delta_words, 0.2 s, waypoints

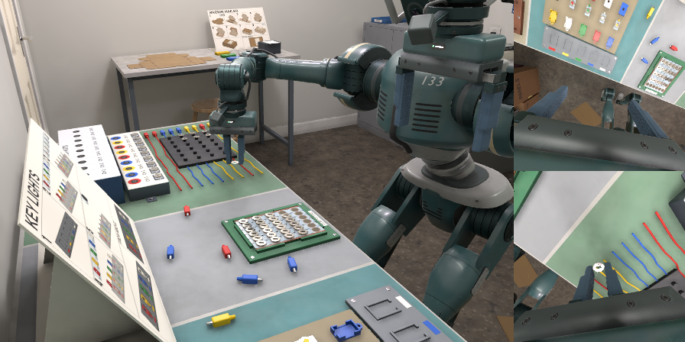R -67 432 1039, 0 100 1, -99 0 15, 20. L 233 193 553, 0 100 0, -54 0 84, 110. Base. Camera 501, -1 41 91, 100 3 0

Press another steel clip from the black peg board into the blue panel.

R right 34 near 54 tipaway 0 close 20 L right 0 B500500500
